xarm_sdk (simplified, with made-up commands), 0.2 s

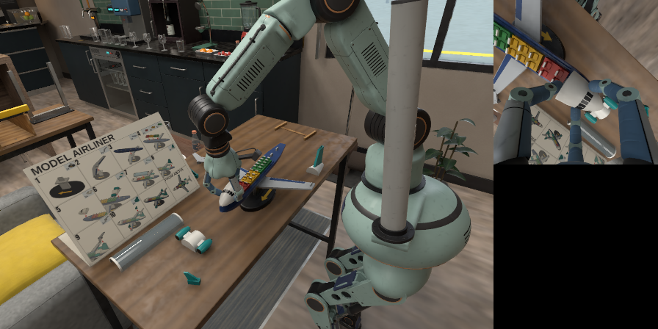R 298 313 139, 3 -21 -98, -14 97 -22, 46, tips 0 -31 146, 27 15 146, -27 15 146. Base. Camera -136 785 631, 52 -66 -54, -81 -59 -5
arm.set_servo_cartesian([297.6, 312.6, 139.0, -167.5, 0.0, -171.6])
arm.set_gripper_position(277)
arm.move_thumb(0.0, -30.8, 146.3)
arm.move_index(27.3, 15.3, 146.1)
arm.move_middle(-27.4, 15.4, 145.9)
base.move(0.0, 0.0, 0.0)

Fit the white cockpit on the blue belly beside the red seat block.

arm.set_servo_cartesian([300.3, 312.1, 134.0, -167.9, -0.2, -172.1])
arm.set_gripper_position(188)
arm.move_thumb(0.0, -24.5, 144.7)
arm.move_index(16.8, 10.9, 142.9)
arm.move_middle(-17.5, 10.5, 143.1)
